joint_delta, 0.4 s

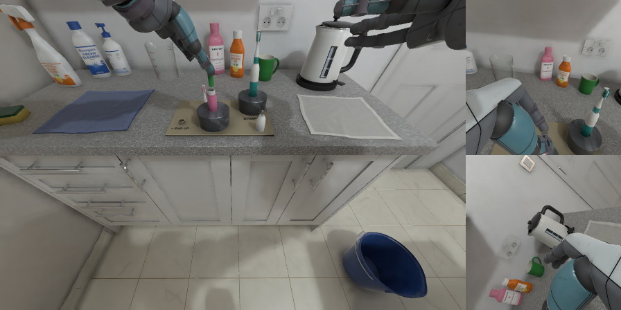R joints 85 56 -11 143 -129 87 -37, 649 -216 263, 65 74 -17, 67 -66 -33, 119, tips 21 -14 152, 30 130 154, 6 130 155. L joints 9 136 45 129 77 -45 123, 680 76 179, 20 -53 -82, -93 -38 2, 0, tips 21 -43 153, 24 -72 155, 9 -55 78. Torso joints 269. Base. Camera 261 2 307, 68 2 -73, 2 -100 0

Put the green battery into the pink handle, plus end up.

Rt500500500 L497498498502493502505501t501489497i502511497m500501500
